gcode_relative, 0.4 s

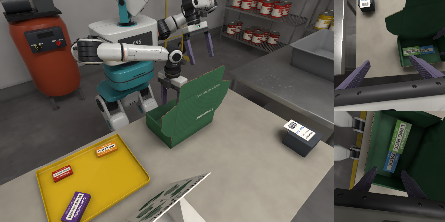R 458 -34 139, 2 -3 -100, 99 13 1, 77. L 394 227 280, 46 0 -89, 0 -100 0, 128. Base. Camera 999 -524 734, -58 49 -65, 64 76 1

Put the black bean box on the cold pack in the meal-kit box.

T1 G91 G1 X-8.4 Y-116.9 Z1.5 A-2.0 B-0.2 C7.7 S78.0
